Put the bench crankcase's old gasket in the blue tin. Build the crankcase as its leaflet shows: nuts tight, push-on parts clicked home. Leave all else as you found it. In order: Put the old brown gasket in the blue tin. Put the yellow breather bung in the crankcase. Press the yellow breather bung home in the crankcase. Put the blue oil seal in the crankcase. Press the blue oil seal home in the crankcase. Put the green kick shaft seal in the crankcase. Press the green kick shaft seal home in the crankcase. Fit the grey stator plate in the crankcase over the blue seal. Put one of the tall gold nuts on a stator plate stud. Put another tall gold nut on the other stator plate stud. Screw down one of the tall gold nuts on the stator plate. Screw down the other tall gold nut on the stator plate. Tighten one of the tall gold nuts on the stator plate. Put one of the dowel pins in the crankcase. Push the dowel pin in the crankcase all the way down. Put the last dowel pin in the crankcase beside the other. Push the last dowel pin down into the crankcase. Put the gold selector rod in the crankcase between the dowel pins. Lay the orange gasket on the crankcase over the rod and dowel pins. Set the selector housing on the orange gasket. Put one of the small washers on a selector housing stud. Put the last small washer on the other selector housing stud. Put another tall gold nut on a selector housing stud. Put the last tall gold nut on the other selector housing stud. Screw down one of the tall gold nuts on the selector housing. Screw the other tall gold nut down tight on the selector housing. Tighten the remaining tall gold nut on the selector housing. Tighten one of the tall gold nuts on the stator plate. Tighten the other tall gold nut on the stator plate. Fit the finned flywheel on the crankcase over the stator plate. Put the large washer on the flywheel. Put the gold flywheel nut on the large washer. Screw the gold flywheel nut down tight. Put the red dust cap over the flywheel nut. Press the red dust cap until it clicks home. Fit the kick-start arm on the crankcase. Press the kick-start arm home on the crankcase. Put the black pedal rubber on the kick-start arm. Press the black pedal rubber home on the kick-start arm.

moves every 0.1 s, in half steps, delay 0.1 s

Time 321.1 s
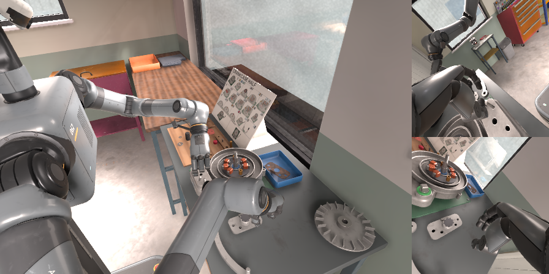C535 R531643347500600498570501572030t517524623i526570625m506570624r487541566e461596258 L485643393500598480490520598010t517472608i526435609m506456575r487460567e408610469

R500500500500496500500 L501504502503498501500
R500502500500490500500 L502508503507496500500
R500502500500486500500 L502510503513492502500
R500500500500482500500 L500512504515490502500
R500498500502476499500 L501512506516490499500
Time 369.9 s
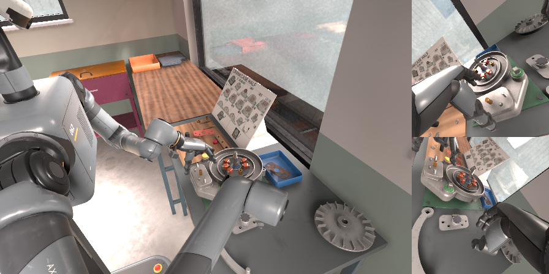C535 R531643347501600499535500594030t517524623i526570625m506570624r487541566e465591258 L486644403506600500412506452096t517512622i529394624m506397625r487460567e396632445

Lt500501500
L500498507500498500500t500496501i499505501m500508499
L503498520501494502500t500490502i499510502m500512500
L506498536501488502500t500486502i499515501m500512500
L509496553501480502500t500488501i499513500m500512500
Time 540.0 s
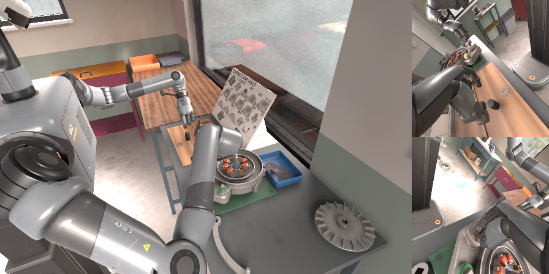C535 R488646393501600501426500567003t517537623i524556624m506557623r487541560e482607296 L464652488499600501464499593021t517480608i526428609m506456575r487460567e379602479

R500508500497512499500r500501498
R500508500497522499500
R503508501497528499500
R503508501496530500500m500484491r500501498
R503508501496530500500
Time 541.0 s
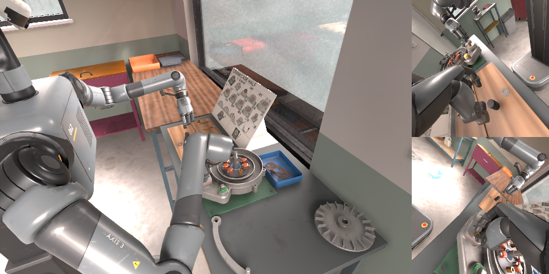C535 R488646393500600500460500592001t513538622i524554623m506558623r486543556e475610287 L464652488499600501464499593021t517480608i526428609m506456575r487460567e379603479

R503506501498518501500
Rt510532484
hold
hold
R503506501499512498500
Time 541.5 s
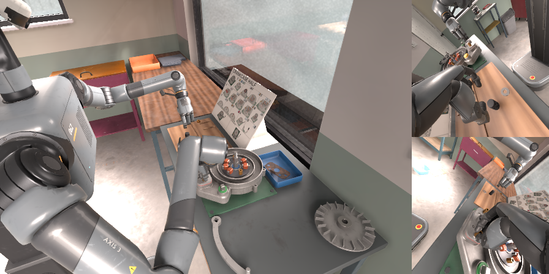C535 R488646393500600499469501595001t513538622i524554623m506558624r486543556e474611287 L464652488499600501464499593021t517480608i526428609m506456575r487460567e378602479

R503506501499524498500t511532484m500480489
R503506501498530501500
R504506502498528501500
R504506502500518500500t513532484i499489495m500479488
hold
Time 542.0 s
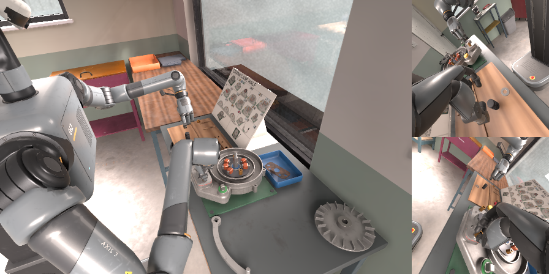C535 R488646393501600500489500599001t512538622i524553623m506558624r486543556e471614285 L464652488499600501464499593021t517480608i526428609m506456575r487460567e378602479

hold
R506506501498514501500t515533483
R504506500498524501500
R504506500499528498500
R506506501499528498500
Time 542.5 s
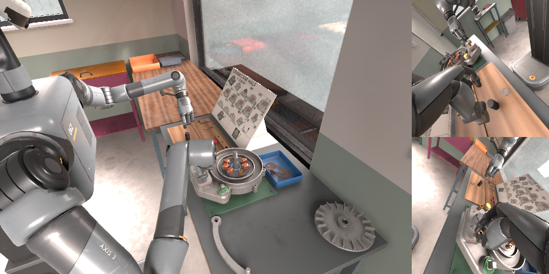C535 R488646393500600500502500600001t512538622i524552622m506558624r486543556e468616284 L464652488499600501464499593021t517480608i526428609m506456575r487460567e378602479

R504506500498520501500t516533483i499491496m500478487
hold
hold
Rt517534482m500478486
R504506500499506498500
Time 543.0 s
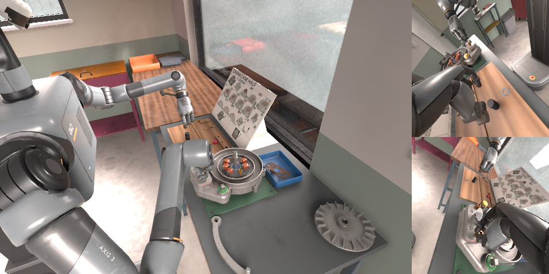C535 R488646393500600500509501600001t512537622i524552622m506559624r486543556e467617284 L464652488499600501464499593021t517480608i526428609m506456575r487460567e379602479

R504506500499516498500
R506504499498524501500t505527485m500477486
R503504493498528501500t496521488i499483493m500485494
R498502489499528498500m500488495
R499502487498518501500 L500496493
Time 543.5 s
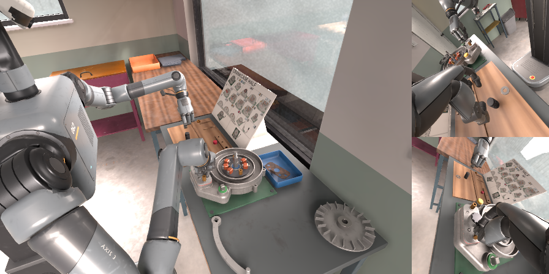C535 R488646395501600500528500596000t527551618i524558625m506553622r486543556e464620286 L464652489499600500464499593021t517480608i526428609m506456575r487460567e378602479

R501504490498508501500t496520488i498479491m500486492
hold
hold
R503504489t498520489 L501498497
R501502490t496511494i499485494m500491495r500499502 L499498498
Rt494492502i500497498m500503499r500497506
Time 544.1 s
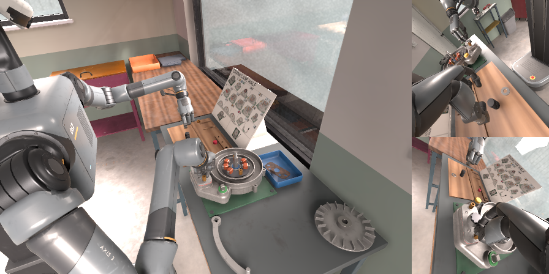C535 R488646395500600499531501595000t526551618i525559625m506554623r486543557e464620286 L464652489499600500464499593021t517480608i526428609m506456575r487460567e379603479

R501500490t492479505i501506499m500511501r500499507
Rt492478506i501507500m500512502r500498507
R504500491t492478506m500511502r500499505
R506498494t491484503m500504501
R503496501t496495500m500501500
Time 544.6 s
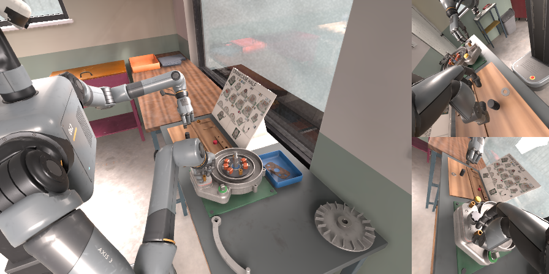C535 R488646393500600499531501595022t518528624i525565625m506567625r487540566e463620286 L465652488499600501465499594021t517480608i526428609m506456575r487460567e379603479

R499490503500496500500t498500500m500498500
R497484502500492500500t501503499 L497500502
R499482498
R502484499
R500488500
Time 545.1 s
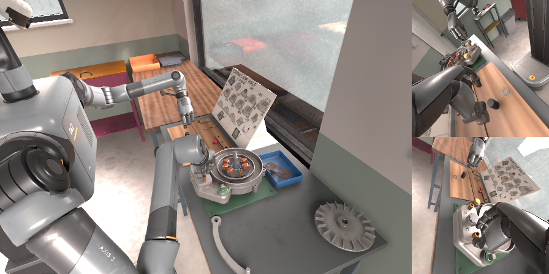C535 R488642393500600499528501596020t517529623i525566625m506565625r487540566e465619286 L464652489499600501465499593021t517480608i526428609m506456575r487460567e378602479

R500492500 L502500499
hold
R500498500
hold
hold
R505492504
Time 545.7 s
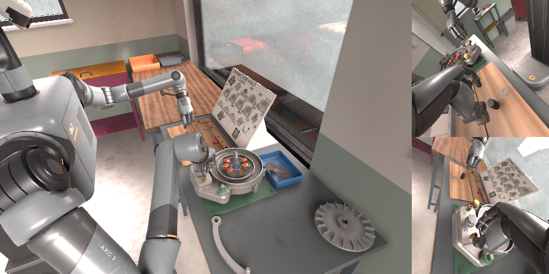C535 R488641393500600499528501596020t517529623i525566625m506565625r487540566e466619286 L464652489499600501464499593021t517480608i526428609m506456575r487460567e379602479

R512484512498502501500
R523484526496504500500
R537486541494504499500
R550488554493506500500
R560486564490508499500
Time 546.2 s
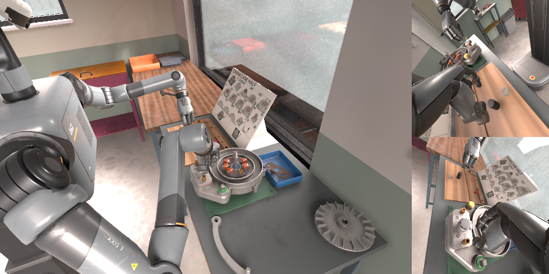C535 R495637400500600495530504595020t517529623i525566625m506565625r487540566e474616298 L464652488499600501464499593021t517480608i526428609m506456575r487460567e379602479

R562484567490508499500
R562486567492508498500
R561490566492508498500
R558496560492508498500
R552510555493506497500
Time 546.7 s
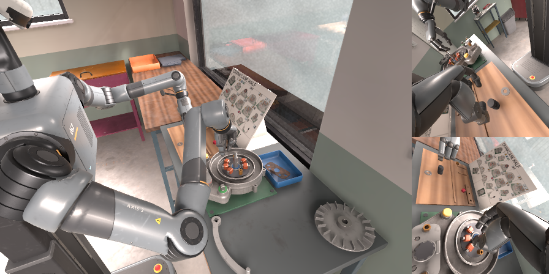C535 R512634418500599485538514592020t517529623i525566625m506565625r487540566e483607321 L464652489499600501464499593021t517480608i526428609m506456575r487460567e378602479

R544526546494504499500
R525540525497504499500
R509546506
R502540499
R501528497
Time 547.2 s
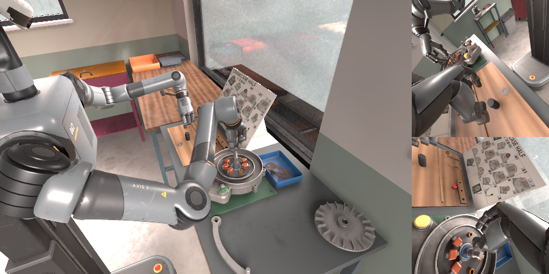C535 R519643427499598481541517590020t517529623i525566625m506565625r487540566e483606329 L464652489499600501464499593021t517480608i526428609m506456575r487460567e378602479

R499518498
R500512500
R500506500
hold
hold
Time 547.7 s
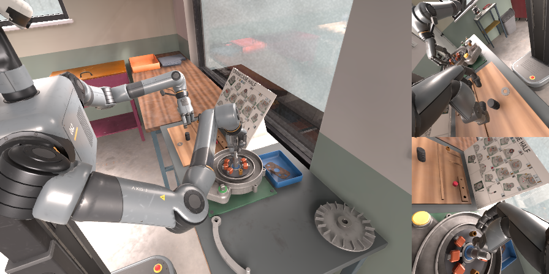C535 R519647426500598482541517590020t517529623i525566625m506565625r487540566e482607329 L464652489499600501464499593021t517480608i526428609m506456575r487460567e379602479

hold
R500508500
R499516503499498498500
R498520501
R497520499
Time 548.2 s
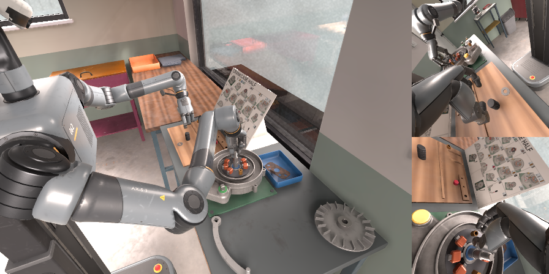C535 R519650427500598481540517590020t517529623i525566625m506565625r487540566e482608329 L464652489499600501464499593021t517480608i526428609m506456575r487460567e379602479

R499516498
R500512500
R500506500
hold
hold
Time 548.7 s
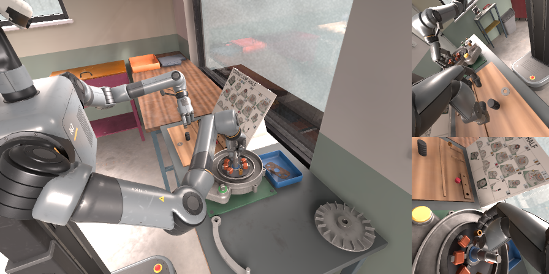C535 R519652427501598482540517590020t517529623i525566625m506565625r487540566e481609329 L464652489499600501464499593021t517480608i526428609m506456575r487460567e379602479

Rt500503500i499494500m500495500
hold
Rt500503501i499494500m500495500
Rt500503501i499494500m500494500
Rt500504500i500499499m500495500
Rt500506500i500499499m500494500
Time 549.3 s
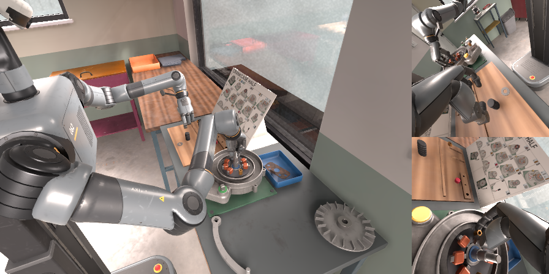C535 R519652427501598482540517590009t517533624i525560626m506557625r487540566e481609329 L464652489499600501464499593021t517480608i526428609m506456575r487460567e379602479

Rm500494499
Rt500508498i499493499m500496498
Rt502521491i499485495m500491494r500501498
Rt503528487i499482493m500488492r500500497
Rt504527488
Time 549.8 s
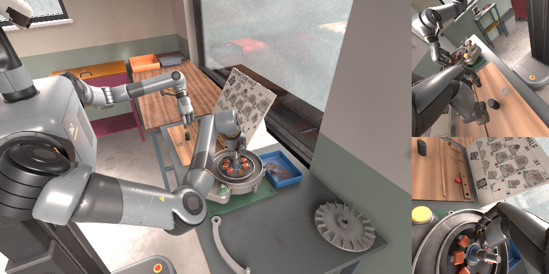C535 R519653426500598482540517590003t516536623i525559625m506553623r487540565e481609329 L464652489499600501464499593021t517480608i526428609m506456575r487460567e379603479

Rt505527488i499482493m500489495r500500497
Ri498481493m500494498r500500497
Rm500497499
Ri498480492r500500497
hold
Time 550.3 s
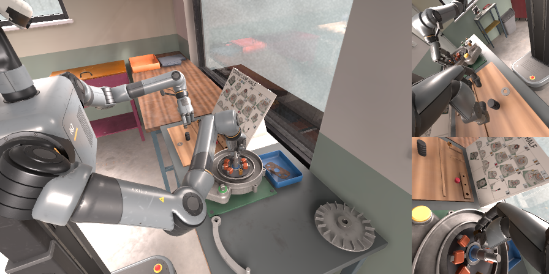C535 R519653426500598482540516590000t516537623i525559625m506548621r487540561e481609328 L464652488499600501464499593021t517480608i526428609m506456575r487460567e379602479

hold
R498500501502510499500t506527488m500498499r500501498
R497500502501522497500
R497500502500526496500t506529487i498479491m500497499r500501498
R497500502500526496500t508532484i498477490m500495498r500501499
